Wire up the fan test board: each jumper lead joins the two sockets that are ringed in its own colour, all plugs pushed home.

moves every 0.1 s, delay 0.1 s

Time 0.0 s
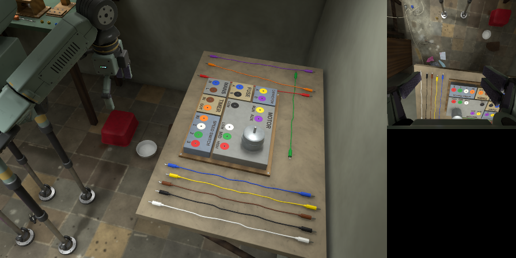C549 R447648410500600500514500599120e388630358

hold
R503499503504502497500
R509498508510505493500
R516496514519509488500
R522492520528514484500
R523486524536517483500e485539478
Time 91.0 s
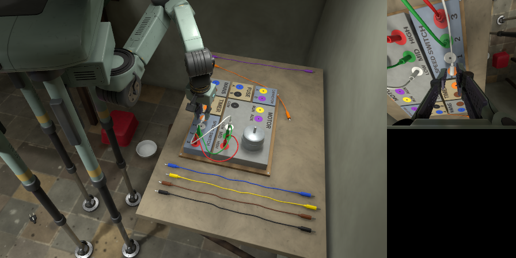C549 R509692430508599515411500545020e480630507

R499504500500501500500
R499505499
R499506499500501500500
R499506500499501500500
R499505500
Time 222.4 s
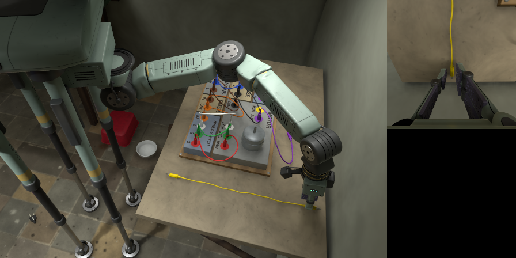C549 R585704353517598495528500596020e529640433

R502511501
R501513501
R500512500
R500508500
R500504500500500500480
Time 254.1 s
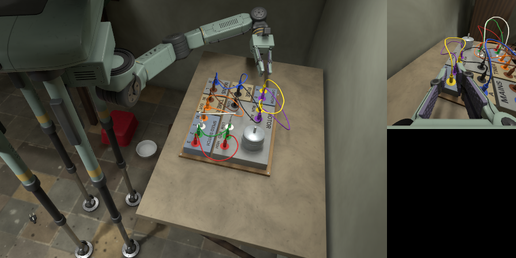C549 R571683481504535406400495494020e484679511

R498450521500486500540
R498453520500487500540
R498459518499489500540
R499464515498490500539
R500475511499493499500
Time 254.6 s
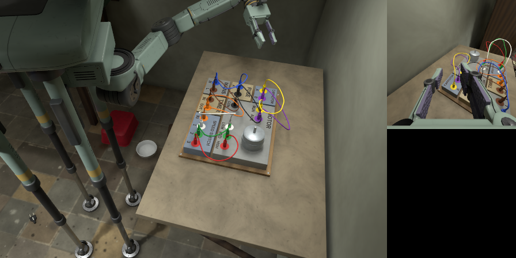C549 R569656493527535410405495470048e474665517

R500483508499495499500
R500491504
hold
hold
hold
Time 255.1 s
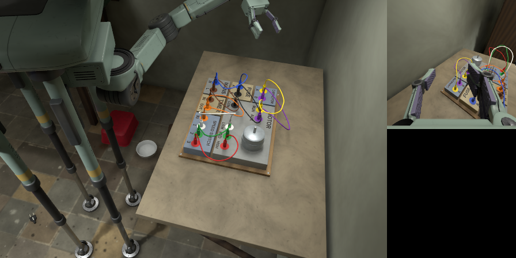C549 R569651495531534411406495466070e472663518

hold
hold
hold
hold
hold
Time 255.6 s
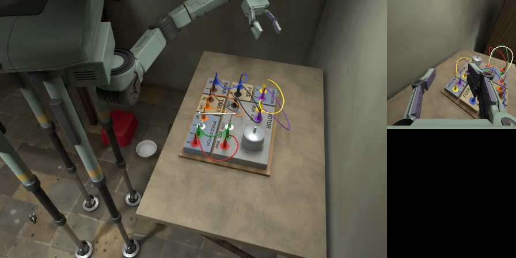C549 R569651495531534411406495466070e472663518

hold
hold
hold
hold
hold
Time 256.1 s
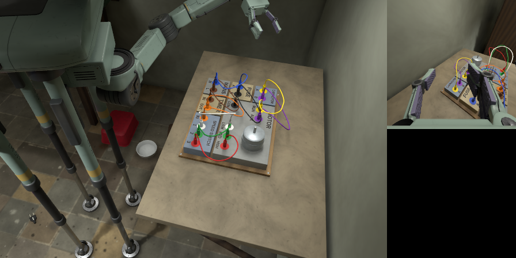C549 R569652495531534411406495466070e472663518

done
